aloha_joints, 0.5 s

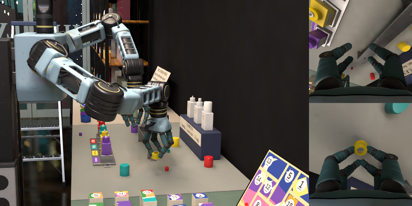R joints 57 52 -71 110 -112 85 102, 446 -186 76, 6 7 -100, -69 73 1, 21, tips 18 -18 130, 19 19 131, -19 5 130, -19 -5 130. L joints 116 20 -125 114 -78 54 119, 393 36 130, 4 -7 -100, 81 59 -1, 38, tips 19 27 131, 19 -27 131, -19 -27 131, -19 27 131. Torso joints 796. Base. Camera 171 -1573 523, 18 97 -19, 98 -18 2
[2.020, 0.347, -2.185, 1.983, -1.358, 0.940, 2.079, 0.34, 0.019, 0.027, 0.131, 0.019, -0.027, 0.131, -0.019, -0.027, 0.131, -0.019, 0.027, 0.131, 0.993, 0.904, -1.236, 1.927, -1.954, 1.478, 1.778, 0.19, 0.018, -0.018, 0.130, 0.019, 0.019, 0.131, -0.019, 0.005, 0.130, -0.019, -0.005, 0.130, 0.796, 0.000, 0.000, 0.000]

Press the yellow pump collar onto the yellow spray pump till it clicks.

[1.908, 0.502, -2.234, 1.699, -1.321, 0.979, 1.668, 0.35, 0.019, 0.027, 0.131, 0.019, -0.028, 0.131, -0.019, -0.027, 0.131, -0.019, 0.027, 0.132, 1.038, 0.657, -1.286, 2.118, -1.989, 1.654, 2.156, 0.05, 0.018, -0.004, 0.125, 0.019, -0.003, 0.121, -0.019, -0.013, 0.119, -0.019, 0.013, 0.118, 0.796, 0.000, 0.000, 0.000]
